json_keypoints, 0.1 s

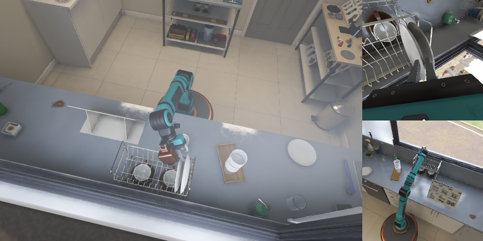R 841 135 386, 36 54 -76, -26 84 47, 14. Base. Camera 1196 178 1329, -51 -9 -86, -27 96 6
{"arm": {"points": [798.2, 70.6, 477.1, 845.4, 120.9, 377.4, 836.6, 149.7, 393.7]}, "base": [0.0, 0.0, 0.000]}

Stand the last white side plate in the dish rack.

{"arm": {"points": [796.3, 67.7, 481.7, 843.6, 117.9, 382.0, 834.7, 146.8, 398.3]}}
